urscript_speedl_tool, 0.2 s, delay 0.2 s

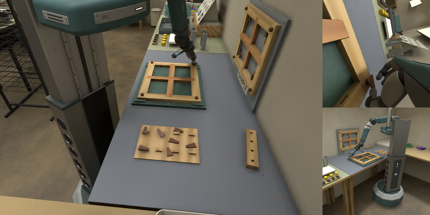R 217 519 1114, 55 84 -3, 6 0 100, 14, tips 17 26 107, 17 68 108, 6 43 72. Base. Camera 1366, 1 62 79, 100 -1 0

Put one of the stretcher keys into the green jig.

speedl(in_tool([-0.030, -0.001, -0.047, 0.00, 0.00, 0.00]), a=5)
rq_move(217)
set_thumb([0.000, 0.000, 0.000])
set_index([0.000, 0.000, 0.000])
set_middle([0.000, 0.000, 0.005])
set_base([0.000, 0.000, 0.00])
